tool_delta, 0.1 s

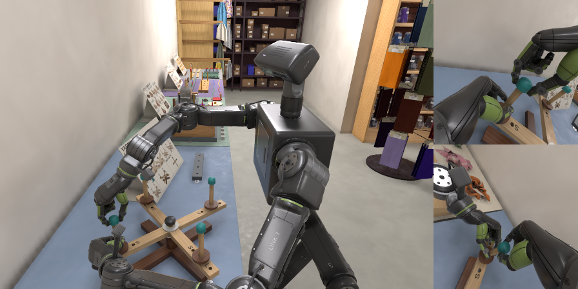R -291 540 643, 0 100 0, -83 0 -55, 10, tips 16 30 124, 15 65 125, 7 45 63, -10 43 56, -22 42 51. L -291 611 640, 15 43 89, 99 0 -16, 1, tips 16 -34 124, 16 -57 125, 7 -45 63, -10 -43 56, -22 -42 51. Base. Camera 772, 1 42 91, 100 -1 0

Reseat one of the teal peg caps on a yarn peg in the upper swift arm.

R500500497500500500490t503532486i506469487m500500500r500500500l500500500 L496500501500500500499t503467484i506530484m500500500r500500500l500500500 B500500500
